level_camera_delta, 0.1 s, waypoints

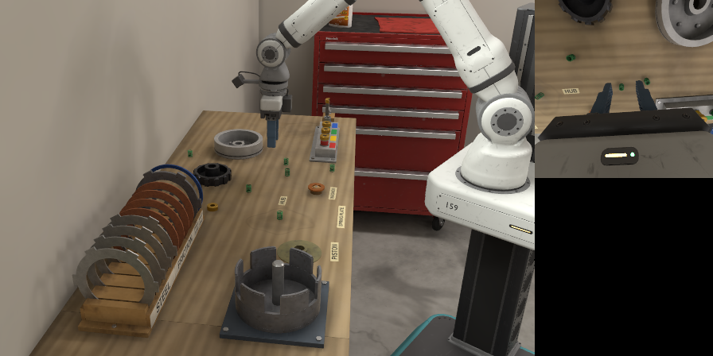R 15 571 1388, 0 100 0, 14 0 99, 39. Base. Camera 666, 0 44 90, 100 0 0

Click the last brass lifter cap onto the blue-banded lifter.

R450500430500500501500
